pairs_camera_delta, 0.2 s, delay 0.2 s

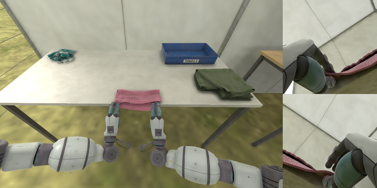R 75 80 665, 1 -72 69, -1 -69 -72, 21, tips 21 37 153, 30 78 155, 6 79 155. L -146 71 682, 1 -72 69, 0 69 72, 0, tips 22 -50 152, 31 -68 155, 6 -64 153. Base. Head 0 46. Camera 544, 0 -70 -72

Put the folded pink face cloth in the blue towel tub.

R: position x=+0 y=+3 z=+2 grip=-9 thumb thumb_x=+0 thumb_y=+5 thumb_z=+0 index index_x=+0 index_y=-5 index_z=+0 middle middle_x=+0 middle_y=-5 middle_z=+0 | L: position x=+0 y=+0 z=+1 thumb thumb_x=+2 thumb_y=-20 thumb_z=-8 index index_x=-1 index_y=+17 index_z=-7 middle middle_x=+0 middle_y=+5 middle_z=-2 | base forward=+0 left=+0 turn_left=+0.0 | head pan=+0.1 tilt=+0.0
